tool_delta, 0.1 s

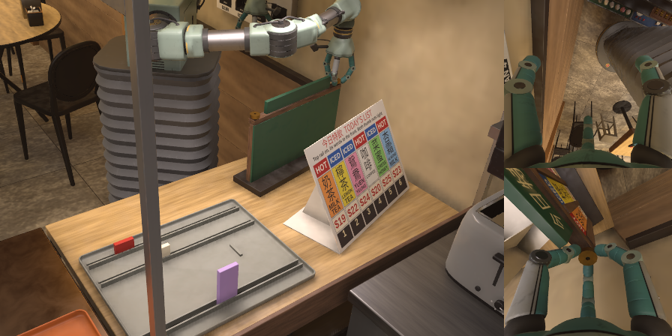R 316 720 1686, 0 100 0, 34 0 94, 26, tips 0 -21 146, 17 10 146, -18 11 146. L 44 686 1967, 0 100 0, -10 0 -99, 142, tips 0 82 147, 71 -41 147, -71 -41 147. Base. Camera 974, 3 54 84, 100 -5 0

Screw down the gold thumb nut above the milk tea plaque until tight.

R501499500500500500505t500497500i502502500m497501500 L500500500500500500500
